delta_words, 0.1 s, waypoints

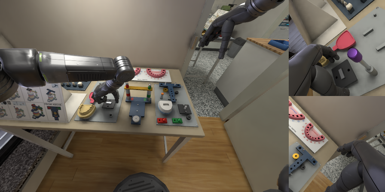R 265 138 394, 0 100 0, -20 0 98, 96, tips 15 -12 123, 21 106 124, 4 106 125, -13 107 122, -28 104 102. L -172 382 323, 0 100 -1, 100 0 -4, 72, tips 15 -3 125, 24 -90 126, 7 -91 125, -10 -41 66, -21 -39 60. Base. Camera 1246, 3 73 69, 100 -4 0

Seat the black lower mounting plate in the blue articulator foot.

R down 1 away 1 tipaway 0 L down 16 tipaway 0 close 1t500500500i500500500m500500501r500500499l500500500
